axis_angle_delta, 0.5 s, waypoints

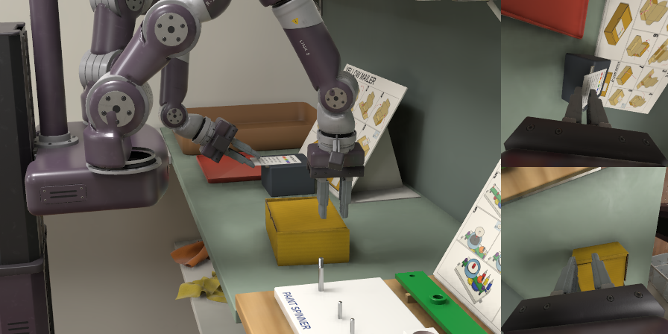R 431 -223 117, 1 14 -99, -99 11 1, 28. L 394 314 84, 85 -3 -53, 53 -1 85, 14. Base. Camera -5 -1613 584, 19 95 -26, 98 -21 -2

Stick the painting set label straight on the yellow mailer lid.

right position: 0.0 0.0 0.0
left position: 0.3 0.0 0.7; rotation: 0.59 -0.81 0.04 0.4; gripper: 0.0
base: 0.0 0.0 0.0
